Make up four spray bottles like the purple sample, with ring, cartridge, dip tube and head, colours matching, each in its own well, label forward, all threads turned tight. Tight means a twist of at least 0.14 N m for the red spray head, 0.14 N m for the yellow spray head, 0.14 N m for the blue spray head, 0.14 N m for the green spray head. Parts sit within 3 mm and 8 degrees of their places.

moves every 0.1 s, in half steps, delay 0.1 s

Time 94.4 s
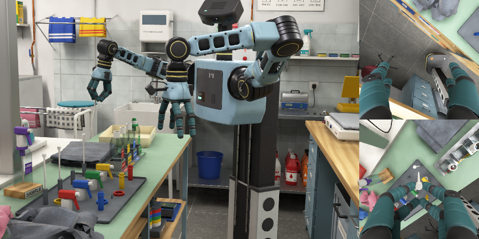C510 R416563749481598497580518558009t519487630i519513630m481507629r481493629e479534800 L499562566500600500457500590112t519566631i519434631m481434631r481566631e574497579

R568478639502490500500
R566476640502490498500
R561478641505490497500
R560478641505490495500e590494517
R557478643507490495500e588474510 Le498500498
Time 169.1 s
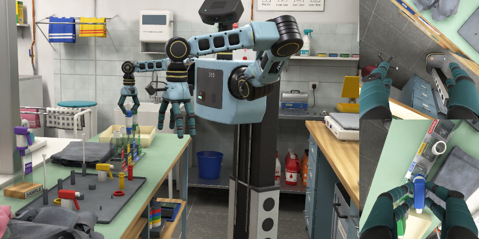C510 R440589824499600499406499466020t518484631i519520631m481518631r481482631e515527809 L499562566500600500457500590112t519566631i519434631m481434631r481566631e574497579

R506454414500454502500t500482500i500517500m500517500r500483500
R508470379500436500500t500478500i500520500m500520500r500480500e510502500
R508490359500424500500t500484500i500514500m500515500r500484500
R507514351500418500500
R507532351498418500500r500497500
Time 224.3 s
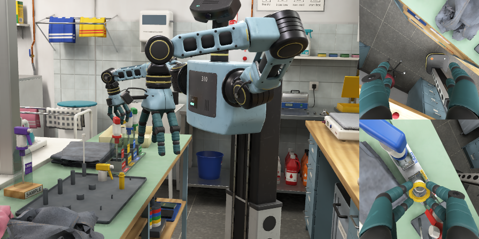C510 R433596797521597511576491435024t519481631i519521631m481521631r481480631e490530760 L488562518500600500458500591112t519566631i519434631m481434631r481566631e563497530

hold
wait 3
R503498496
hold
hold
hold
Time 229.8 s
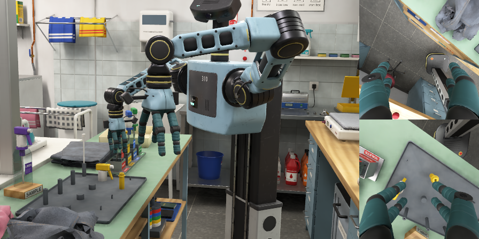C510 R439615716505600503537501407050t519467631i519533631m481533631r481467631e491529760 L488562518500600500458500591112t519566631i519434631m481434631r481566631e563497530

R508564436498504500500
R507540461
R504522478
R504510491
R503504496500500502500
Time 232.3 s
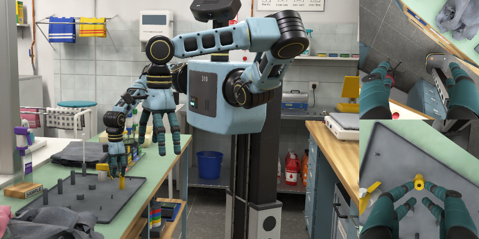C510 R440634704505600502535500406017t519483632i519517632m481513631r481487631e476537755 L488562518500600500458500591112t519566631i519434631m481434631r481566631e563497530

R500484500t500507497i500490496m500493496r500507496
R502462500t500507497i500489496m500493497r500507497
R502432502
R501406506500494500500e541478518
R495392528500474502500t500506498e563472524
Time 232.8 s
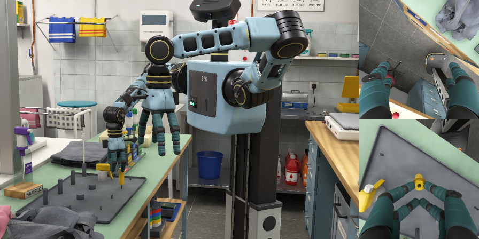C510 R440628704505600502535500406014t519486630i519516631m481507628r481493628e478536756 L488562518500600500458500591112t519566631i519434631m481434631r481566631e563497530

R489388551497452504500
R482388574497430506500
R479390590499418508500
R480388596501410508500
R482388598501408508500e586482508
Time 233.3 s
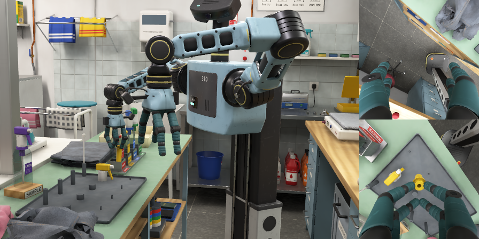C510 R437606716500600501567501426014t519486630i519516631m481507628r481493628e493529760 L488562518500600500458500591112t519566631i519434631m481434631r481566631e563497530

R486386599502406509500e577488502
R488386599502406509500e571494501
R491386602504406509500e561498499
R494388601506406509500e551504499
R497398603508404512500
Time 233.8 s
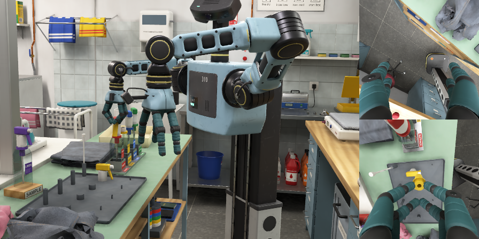C510 R434584735493600500598507480014t519486630i519516631m481507628r481493628e508526761 L488562518500600500458500591112t519566631i519434631m481434631r481566631e563497530

R501410606510402512500
R504434609512400512500
R508456609514398511500
R512476610516398511500e529516497
R515490608518398511500e529522497
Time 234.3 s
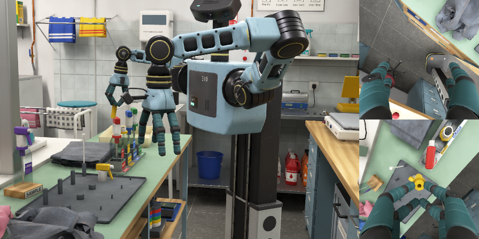C510 R433569756486599500588513546014t519486630i519516631m481507628r481493628e516527760 L488562518500600500458500591112t519566631i519434631m481434631r481566631e563497530

R519498609518398513500e527524497
R523502610520398514500e525522496
R527504609522398514500e523518496
R529506609524398513500e517518497
R533512608526400513500e513518498
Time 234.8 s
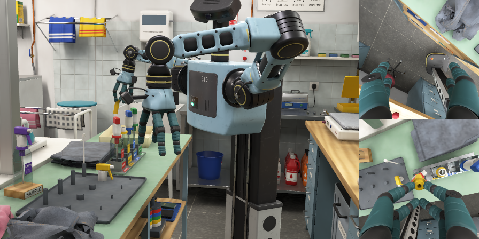C510 R437569778477597498536510593014t519486630i519516631m481507628r481493628e521532760 L488562518500600500458500591112t519566631i519434631m481434631r481566631e563497530

R535520606528402513500e513526498
R535542596528410513500
R532564583524422511500
R524574557517446507500
R515570531511470504500
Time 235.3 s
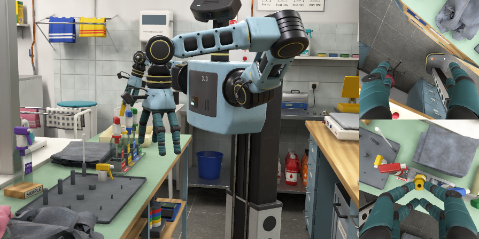C510 R443576797470595498475494597014t519486630i519516631m481507628r481493628e523536759 L488562518500600500458500591112t519566631i519434631m481434631r481566631e563497530

R508550512
R504530503
hold
hold
hold
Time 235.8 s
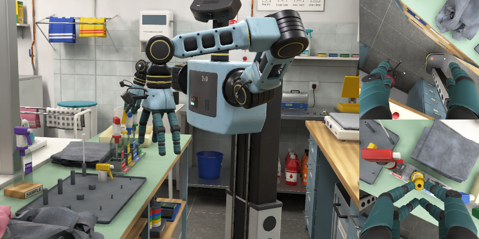C510 R444585800469595499466490594014t519486630i519516631m481507628r481493628e524539759 L488562518500600500458500591112t519566631i519434631m481434631r481566631e563497530

R502500498
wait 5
R500498498
hold
hold
R502498498
hold
hold
R502510498501500504500
R502522498501500506500
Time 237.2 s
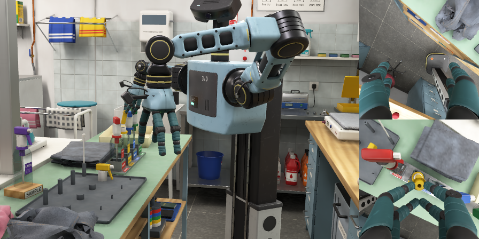C510 R444585799469595499467490594014t519486630i519516631m481507628r481493628e524539759 L488562518500600500458500591112t519566631i519434631m481434631r481566631e563497530

R502524498
R502518498
R506510499
R510506500
R508504499500500498500t500505499i500488496
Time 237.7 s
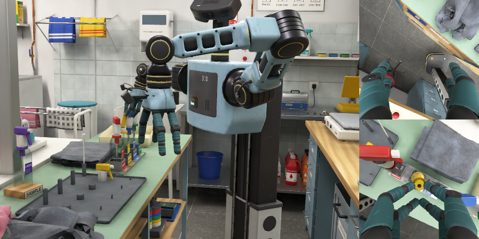C510 R444589799467594499467489594014t519486630i519516631m481507628r481493628e526541758 L488562518500600500458500591112t519566631i519434631m481434631r481566631e563497530

R502506498501500492500e489498504
R490504498502500480500e463486512
R480502498500502469500e434478518
R474504499499506463500t500507497i500490496
R474510497499514463500
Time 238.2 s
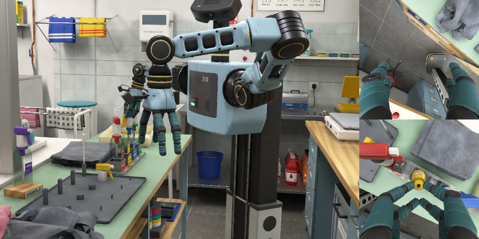C510 R443589799477597499466493594014t519484631i519514631m481507628r481493628e522540759 L489562518500600500458500591112t519566631i519434631m481434631r481566631e563497530

R483522495501524474500
R491528492501534484500
R499534492501540494500
R503534492500540498500
R505536493500534500500
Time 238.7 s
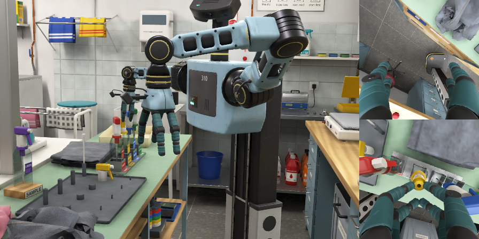C510 R440595799492600501484498599014t519485631i519515631m481507628r481493628e512536761 L488562518500600500458500591112t519566631i519434631m481434631r481566631e563497530

R505536495500526500500
R503528496500516502500
R502520498500510500500
hold
hold
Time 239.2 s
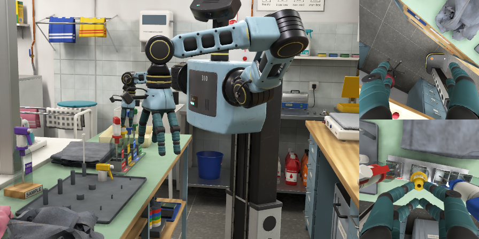C510 R440601798492600502499498600014t519485631i519515631m481507628r481493628e512537761 L488562518500600500458500591112t519566631i519434631m481434631r481566631e563497530

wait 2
Rt500503499i500495498m500499500r500501500
R502494498t500499500i500500501m500499500r500499500e504508499
R502480498t500498500i500502500m500502500r500498500
R502460498t500496500i500504500m500504500r500496500
R499432496t500490500i500510499m500514501r500487501
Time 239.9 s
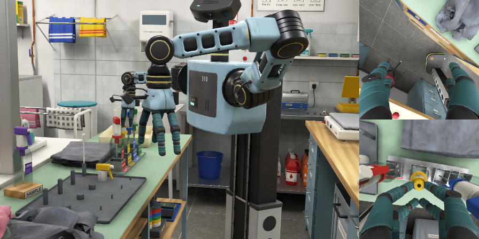C510 R440600798492600502499498600017t519483631i519517631m481508628r481492628e512538761 L488562518500600500458500591112t519566631i519434631m481434631r481566631e563497530

R494408489t500483500i500517499m500523502r500478502
R476404463t500486500i500515500m500521502r500479502
R453412434i500510500m500515501r500485501e475482502
R432440406498500500500m500508501r500492501e463492501
R419468390498500502500e449500503
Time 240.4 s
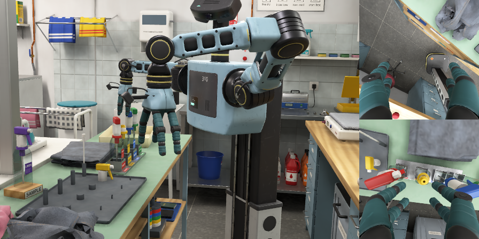C510 R436583792492600503500497600050t519467631i519533631m481531630r481470630e511534761 L488562518500600500458500591112t519566631i519434631m481434631r481566631e563497530

R412490382e445500500
R411502378498500502500r500498500e435500498
R413516378m500501500r500499500e430502495
R414530381e424506492
R419550388498500502500
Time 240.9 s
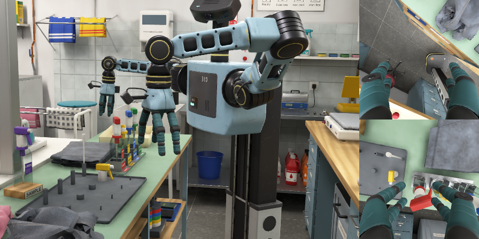C510 R418583769492600502500498600051t519466631i519534631m481533631r481467631e500534761 L488562518500600500458500591112t519566631i519434631m481434631r481566631e563497530

R425566397
R440566416
R455556435498500502500
R473536458
R486520475
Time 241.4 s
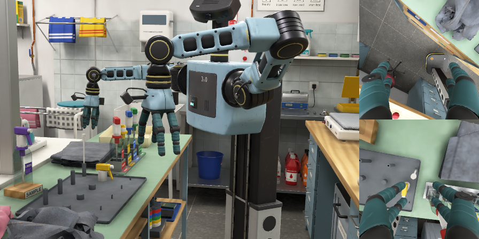C510 R404594751492600501500499600051t519466631i519534631m481534631r481467631e486535759 L488562518500600500458500591112t519566631i519434631m481434631r481566631e563497530

hold
R499502494
hold
hold
R502500500
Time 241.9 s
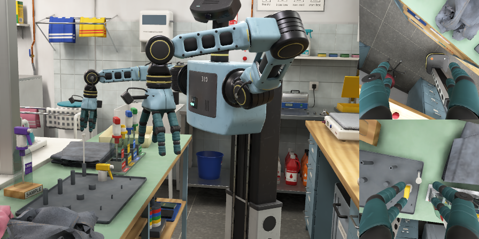C510 R403596748492600500500500600051t519466631i519534631m481534631r481467631e483535758 L488562518500600500458500591112t519566631i519434631m481434631r481566631e564497530

hold
Rt500506500i500494500m500494500r500506500
R504506501t500512500i500488500m500488500r500512500
R502516498t500512500i500488500m500488500r500512500
R502532498t500512500i500488500m500488500r500512500
R502542498t500511500i500488500m500488500r500512500
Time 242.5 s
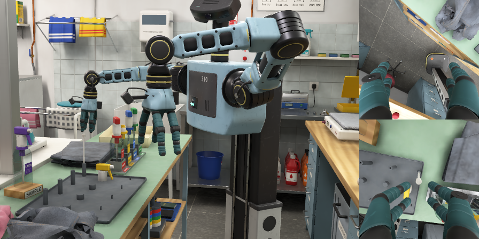C510 R403598748492600500500500600030t519477631i519524631m481524631r481477631e483535758 L488562518500600500458500591112t519566631i519434631m481434631r481566631e563497530

R502538498
R502526500t500503499i500494498m500494498r500506498
R502514500t500504500i500496500m500496500r500504500
Rt500502500i500496499m500496499r500504499
Rt500505499i500492498m500492498r500507498
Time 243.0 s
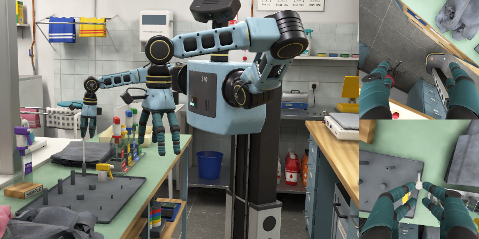C510 R403604748492600500500500600011t519486631i519514631m481513631r481487630e482535757 L488562518500600500458500591112t519566631i519434631m481434631r481566631e563497530

Rt500504498i500492497
Rt500506498i500491497m500494498r500506498
Ri500492497
R502496500
R504482501
R504464501
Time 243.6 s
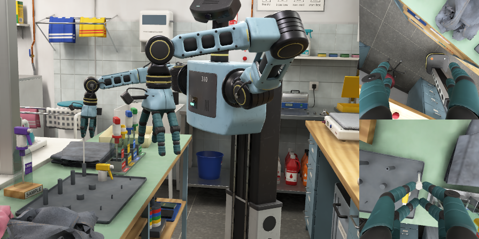C510 R403604748492600500500500600009t519487631i519513631m481507629r481493629e482535757 L488562518500600500458500591112t519566631i519434631m481434631r481566631e563497530

R504432499
R502404498
R502378498
R504366503
R505370517e490500498
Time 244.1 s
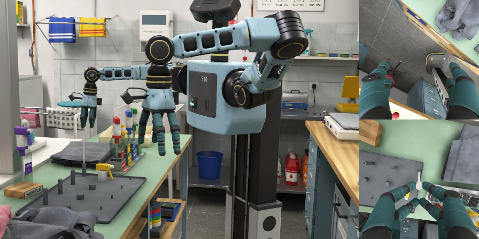C510 R403591748491600500500500600009t519487631i519513631m481507629r481493629e484534758 L488562518500600500458500591112t519566631i519434631m481434631r481566631e563497530

R511384541e490506498
R519406573e498502498
R530426601e506502503
R543440618e513500504
R557448624e521498506
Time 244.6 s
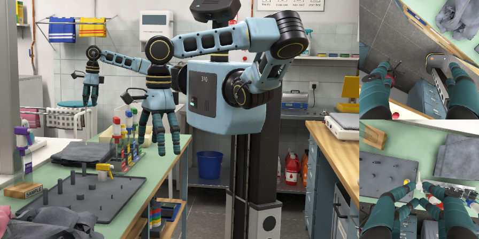C510 R405569758491600500500500600009t519487631i519513631m481507629r481493629e484534758 L488562518500600500458500591112t519566631i519434631m481434631r481566631e563497530

R569452622
R580452616
R590452608502500498500e547478509
R600452600e555464510
R608452589e572450507
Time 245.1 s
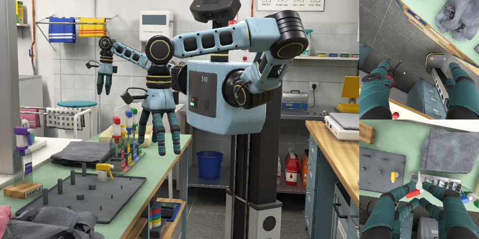C510 R417559781491600500500500600009t519488631i519513631m481507629r481493629e490534760 L488562518500600500458500591112t519566631i519434631m481434631r481566631e563497530

R610454577e579444502
R597460558e574446497
R578470541e560454495
R553482524e540466495
R530490514e525478494
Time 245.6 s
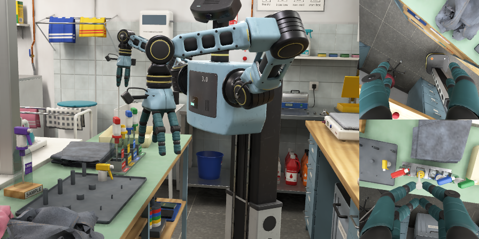C510 R437551796492600500500499600009t519488631i519513631m481507629r481493629e503524760 L488562518500600500458500591112t519566631i519434631m481434631r481566631e563497530

R515496507
hold
hold
hold
R504498499
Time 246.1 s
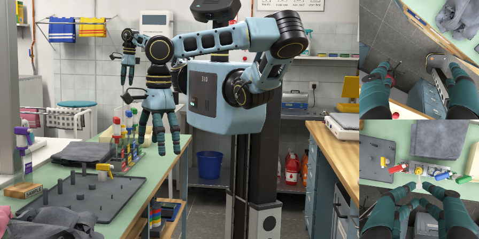C510 R440550798492600501500499600009t519488631i519513631m481507629r481493629e506521760 L488562518500600500458500591112t519566631i519434631m481434631r481566631e563497530

hold
R502500498
R502508498
R501518496e511496498
R503526496e513494498
R503532496e517494497
R504550499
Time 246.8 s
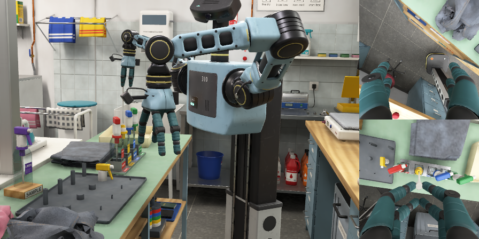C510 R440553798492600501500499600009t519488631i519513631m481507629r481493629e507521760 L488562518500600500458500591112t519566631i519434631m481434631r481566631e563497530

R502568500
R502592500
R502608500
R502618498
R504620499
